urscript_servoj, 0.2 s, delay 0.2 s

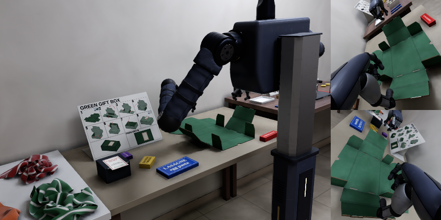R joints 50 68 -73 98 117 -47 -71, 455 -260 181, 3 13 -99, 21 97 14, 32, tips 15 14 108, 16 79 109, 6 44 74, -10 40 66, -22 39 59. L joints 14 35 -25 112 66 -71 -39, 438 121 181, 4 -13 -99, -30 94 -13, 33, tips 16 -14 110, 15 -81 111, 6 -43 76, -10 -40 66, -21 -39 60. Torso joints 830. Base. Camera -809 959 658, 84 -47 -28, -51 -86 -7
servoj([0.8696, 1.1877, -1.2790, 1.7153, 2.0396, -0.8217, -1.2339]) # right
rq_move(170) # right
set_thumb([0.015, 0.014, 0.108]) # right
set_index([0.016, 0.079, 0.109]) # right
set_middle([0.006, 0.044, 0.074]) # right
set_ring([-0.010, 0.040, 0.066]) # right
set_little([-0.022, 0.039, 0.059]) # right
servoj([0.2432, 0.6024, -0.4307, 1.9531, 1.1585, -1.2419, -0.6817]) # left
rq_move(167) # left
set_thumb([0.016, -0.014, 0.110]) # left
set_index([0.015, -0.081, 0.111]) # left
set_middle([0.006, -0.043, 0.076]) # left
set_ring([-0.010, -0.040, 0.066]) # left
set_little([-0.021, -0.039, 0.060]) # left
set_torso([0.830])
set_base([0.000, 0.000, 0.0000])

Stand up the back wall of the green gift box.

servoj([0.8692, 1.1879, -1.2790, 1.7159, 2.0394, -0.8206, -1.2337]) # right
rq_move(169) # right
set_little([-0.021, 0.039, 0.060]) # right
rq_move(0) # left
set_thumb([0.018, 0.011, 0.123]) # left
set_index([0.023, -0.103, 0.125]) # left
set_middle([0.005, -0.101, 0.125]) # left
set_ring([-0.010, -0.040, 0.065]) # left
set_little([-0.021, -0.039, 0.059]) # left
set_base([0.000, 0.000, 0.0001])
